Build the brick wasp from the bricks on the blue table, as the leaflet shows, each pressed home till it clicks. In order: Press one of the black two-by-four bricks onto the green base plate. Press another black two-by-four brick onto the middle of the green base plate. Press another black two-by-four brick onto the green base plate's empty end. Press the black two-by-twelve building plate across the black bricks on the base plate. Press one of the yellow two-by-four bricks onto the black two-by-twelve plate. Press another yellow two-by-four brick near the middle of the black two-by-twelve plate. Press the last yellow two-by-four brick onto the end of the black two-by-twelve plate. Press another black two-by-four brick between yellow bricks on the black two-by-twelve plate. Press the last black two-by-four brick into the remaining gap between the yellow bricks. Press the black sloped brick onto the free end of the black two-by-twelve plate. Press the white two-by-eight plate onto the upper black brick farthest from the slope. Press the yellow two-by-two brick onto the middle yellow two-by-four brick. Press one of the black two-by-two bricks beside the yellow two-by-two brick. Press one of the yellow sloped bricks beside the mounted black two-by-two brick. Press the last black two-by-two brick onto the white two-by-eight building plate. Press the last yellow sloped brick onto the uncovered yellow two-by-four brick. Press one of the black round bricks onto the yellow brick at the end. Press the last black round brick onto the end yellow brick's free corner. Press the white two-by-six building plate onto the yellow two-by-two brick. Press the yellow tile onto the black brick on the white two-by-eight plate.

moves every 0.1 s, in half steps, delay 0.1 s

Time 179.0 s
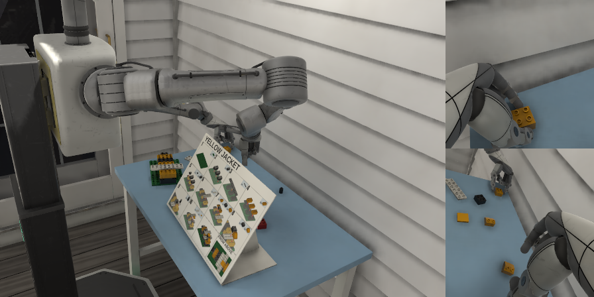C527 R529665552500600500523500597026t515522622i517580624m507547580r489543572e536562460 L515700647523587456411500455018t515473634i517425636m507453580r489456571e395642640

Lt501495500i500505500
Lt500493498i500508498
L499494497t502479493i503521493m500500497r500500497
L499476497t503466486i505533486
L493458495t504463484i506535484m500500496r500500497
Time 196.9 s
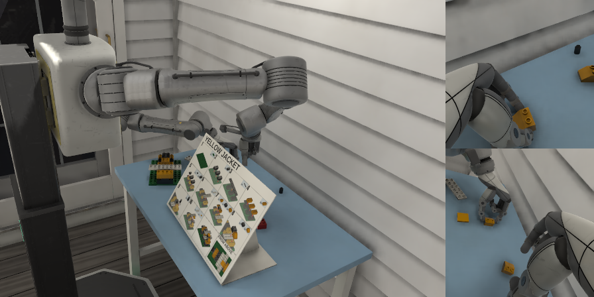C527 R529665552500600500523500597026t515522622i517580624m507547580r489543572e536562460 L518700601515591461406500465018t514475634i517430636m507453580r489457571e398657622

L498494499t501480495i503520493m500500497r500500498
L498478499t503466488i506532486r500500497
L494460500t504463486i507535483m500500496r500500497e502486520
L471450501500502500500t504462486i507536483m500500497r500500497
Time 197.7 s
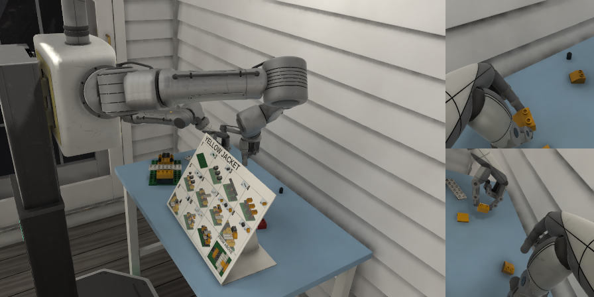C527 R529665552500600500523500597026t515522622i517580624m507547580r489543572e536562460 L506688602513591460405500469014t515473634i517432635m507453574r489457565e390653629

L394472506499512502500t504463486m500500497r500499497
L394474506497514501500t504463485m500500497
L394474506497514501500t504463485m500500497r500499498
L394474506499514502500t504463486m500499497
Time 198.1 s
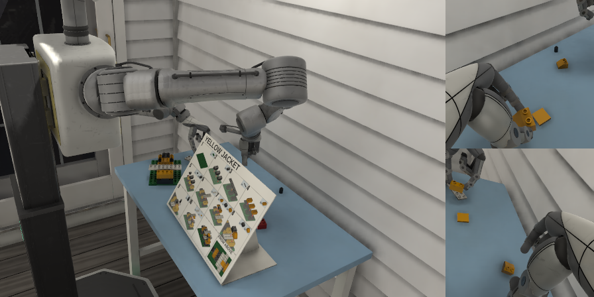C527 R529665552500600500523500597026t515522622i517580624m507547580r489543572e536562460 L484682603510591459403501477014t515473634i517432635m507453570r489456562e371648636

L392474505499514502500t504463486r500499499
L396476505500514500500t504463486r499498499
L403480505500512500500t504463486
L414486504499508502500t504463486
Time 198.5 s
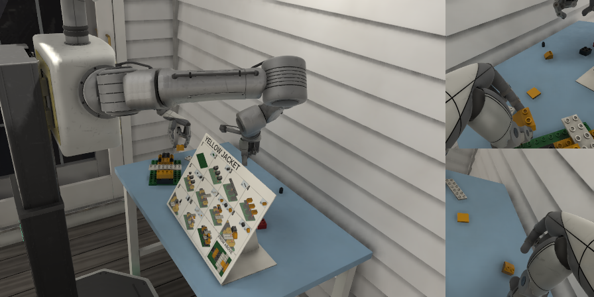C527 R529665552500600500523500597026t515522622i517580624m507547580r489543572e536562460 L463677604507591459401501486015t515473634i517432635m507452568r489454560e351636642

L428494503497506501500t504463486
L452508502t504463486
L474520500t504463486
L492518499499502502500t504463486
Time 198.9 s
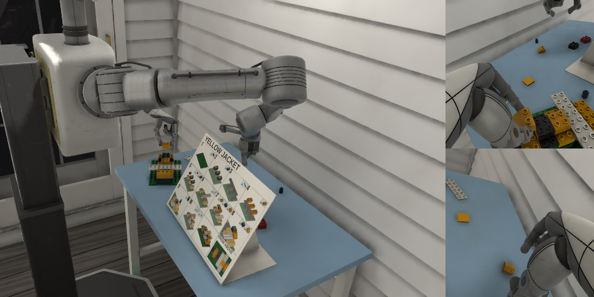C527 R529665552500600500523500597026t515522622i517580624m507547580r489543572e536562460 L450677605505591458401501489015t515473634i517432635m507452568r488453560e337625643

L496510498t504463486
Lt504463486
Lt503463486
Lt503463486
Lt503463486
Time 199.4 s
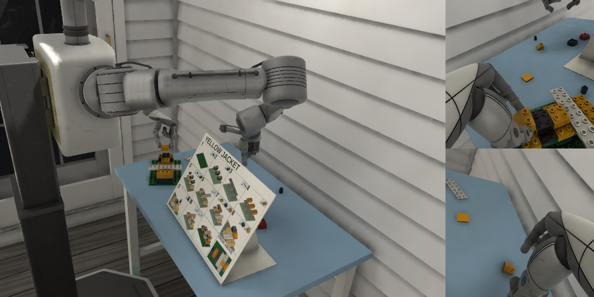C527 R529665552500600500523500597026t515522622i517580624m507547580r489543572e537562460 L450679605504590458401500490015t515473634i517432635m507452568r488453560e336625642

Lt503463486
Lt503463486
L501498498t503463486
Lt503463486
Lt503463486
Lt503463486
Lt503463486
Lt503463486
L501502498t503463486
L505510498501498498500t503463486
L505520498t503463486
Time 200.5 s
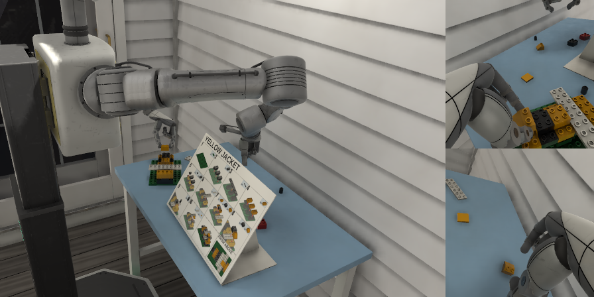C527 R529665552500600500523500597026t515522622i517580624m507547580r489543572e536562460 L450680605504590458401500490015t515473634i517432635m507452568r488453560e336625642

L501530498t503463486
L499530497t503463486
L500520496t503463486
L500508496502500501500t503463486
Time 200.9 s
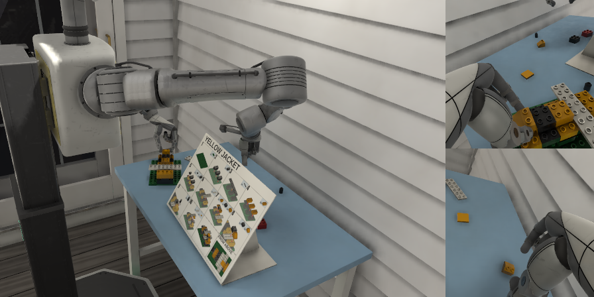C527 R529665552500600500523500597026t515522622i517580624m507547580r489543572e536562460 L451685605505590458401500489015t515473634i517432635m507452568r488453560e337629640

L500504496t503463486
L497504497t503463486
Lt503463486
L496502498t503463486
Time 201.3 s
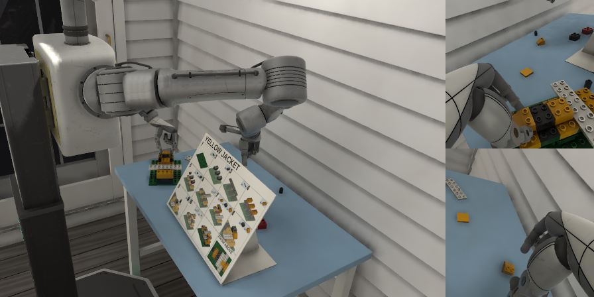C527 R529665552500600500523500597026t515522622i517580624m507547580r489543572e536562460 L451687604505591458401500489015t515473634i517432635m507452568r488453560e337631639

L497506497t503463486
L499512497t503463486
L499518497t503463486
L499520497t503463486
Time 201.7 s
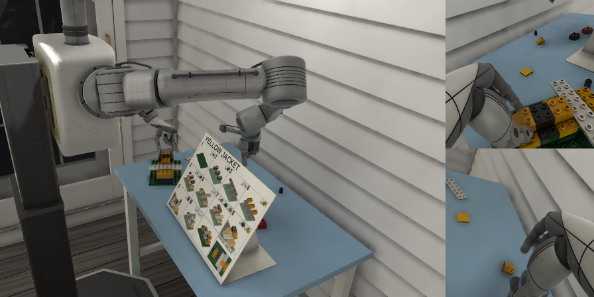C527 R529665552500600500523500597026t515522622i517580624m507547580r489543572e537562460 L451687604505591458401500489015t515473634i517432635m507452568r488453560e337631639

Lt503463486
L499512497t504463486
L499506497t504463486
L499504497t504463486
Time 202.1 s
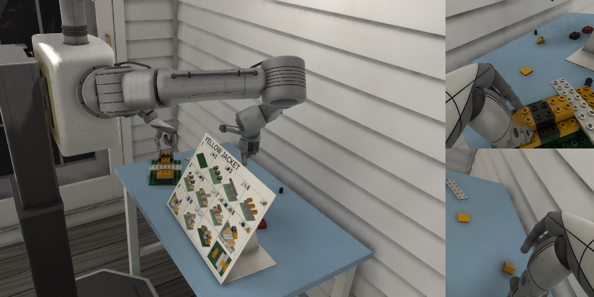C527 R529665552500600500523500597026t515522622i517580624m507547580r489543572e537562461 L451688604505591458401500489015t515473634i517432635m507452568r488453560e337631639

Lt504464486
Lt504463486
Lt504463486
Lt504463486
Rt500499501i500501501 Lt504463486
Rt499494506i499508507 Lt504463486
Rt496483512i498520512 Lt504463486
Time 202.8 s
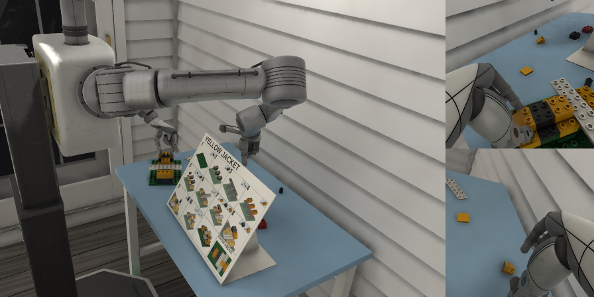C527 R529665552500600500523500597026t515521622i517580624m507547580r489543572e537562461 L451688604505591458401500489015t515473634i517432635m507452568r488453560e337631639

Rt495474510i500527508 Lt504463486
Rt496477504i501521502 Lt504463486
Rt498486500 Lt504463486
Lt504463486
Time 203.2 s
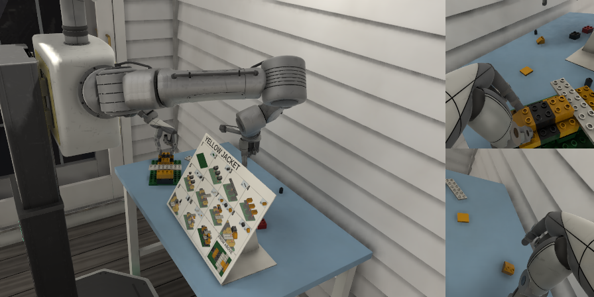C527 R529665552500600500523500597065t510497634i516608635m507547580r489543572e537562461 L451688604505591458401500489015t515473634i517432635m507452568r488453560e337631639

Rt499497499i500501500 Lt504463486
Lt504463486
Rt500499500 Lt504463486
Lt504463486
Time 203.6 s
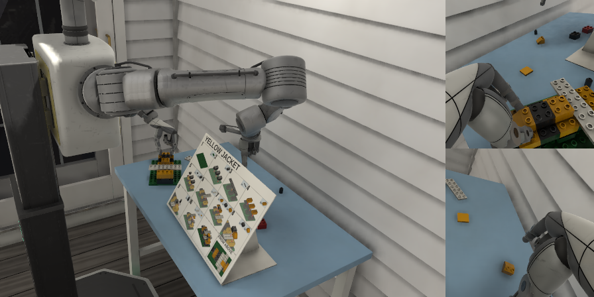C527 R529665552500600500523500597074t509490633i516612634m507547580r489543572e537562461 L451688604505591458401500489015t515473634i517432635m507452568r488453560e337631639

Lt504463486
R498498499t500504501i500495501 Lt503468489i505531486
R501484498497506501500t501507501i500491501 L499502497t501486497i502514496
R505464498494512504500t501510501i500489501 L499500497t500501500i499500500
R508456501490520504500t502510500i500490500e494460515 L499496497i499500500
R507464509487528505500t502510500i500490500e496468531 L497494497i500499500
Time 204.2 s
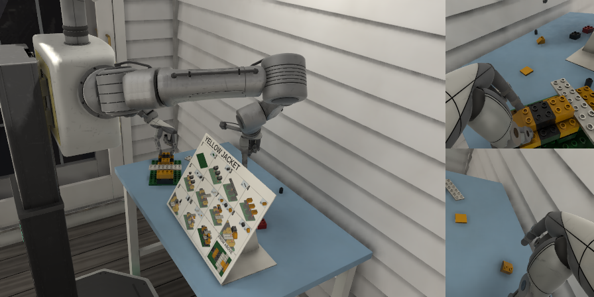C527 R530662552499600498527502596062t510497634i516603635m507547580r489543572e536559460 L451688604505591458401500489016t515474634i517431636m507452568r488453560e337631639

R490482539492526503500t502509500i500490500e501490555 L497480501t500500499
R474498569499520497500t502509500i500490500 L496462505t500501499i500499499
R459516589506514492500t502510500i500495500 L490452529506498500500t499505500i500494499m500501503r500501502
R455526594509512489500t500503500i500496500 L481456557511494500500t499506501i500490500m500501506r500501505
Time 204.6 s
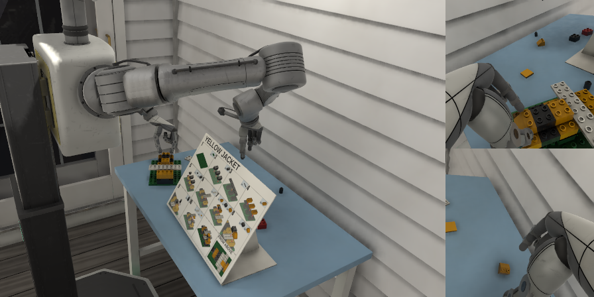C527 R528658559496600493543508590044t512509634i516590635m507547580r489543572e536556470 L451684605505591458401500489018t514475633i517430636m507452568r488453560e337629640

R451530592512508487500t500503500 L473462582514490502500t499503501m500501506r500501505
R451530588513502488500t499500500i500497500 L468466593518488503500i499496500m499500507r501501506
R455524568516492492500t500511499i501488499m500500498r500500498 L466470598522486505500t500499500m499500506r501501505
R462516541518482494500t500499500i500499500m500499500r500500499 L468472599524486505500t500499500m500500505r500502505
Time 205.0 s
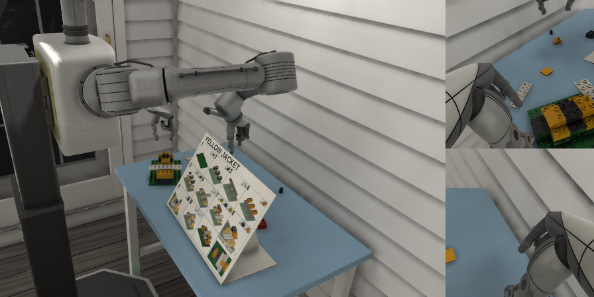C527 R520663579503600499549499587037t513514634i516586635m507547580r489543572e535566489 L446676621506594468402500483027t514480634i517420635m507453575r489454566e331615645

R477502499518474499500t500498500i500502500 L468472599524486505500
R491494464516468502500t499497500i499506500r500500501 L468472599526486506500r500501502
R509490435516466504500 L469472597524486505500m500500501
R518492419512464507500 L470474594521486506500
